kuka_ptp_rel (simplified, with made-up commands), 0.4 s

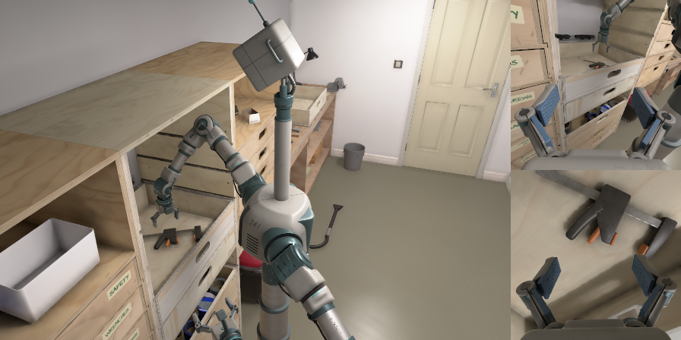R joints -30 129 -6 113 -81 43 102, 384 -482 145, 6 -16 -98, -93 -36 0, 96. L joints -41 55 29 138 141 -52 107, 268 198 285, 24 -97 -3, -97 -24 9, 96. Torso joints 558. Base. Camera 334 1029 1216, -22 -85 -48, -97 25 -1

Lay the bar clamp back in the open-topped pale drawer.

END
